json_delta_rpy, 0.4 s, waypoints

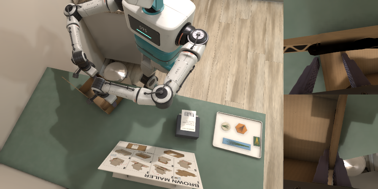R 442 -217 16, 0 -1 -100, 7 -100 1, 9. L 491 -1 61, 1 -9 -100, 7 -99 9, 56. Base. Camera 566 469 1023, -22 -34 -91, -67 74 -11

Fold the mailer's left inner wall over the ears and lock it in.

{"right": {"position": {"x": -0.3, "y": -0.2, "z": -2.0}, "rotation": {"roll": -0.1, "pitch": 0.0, "yaw": 0.4}, "grip": 0.05}, "left": {"position": {"x": 0.0, "y": 8.0, "z": -25.9}, "rotation": {"roll": 5.4, "pitch": 0.2, "yaw": 0.0}}, "base": {"forward": 0.1, "left": 0.0, "turn_left": 0.0}}
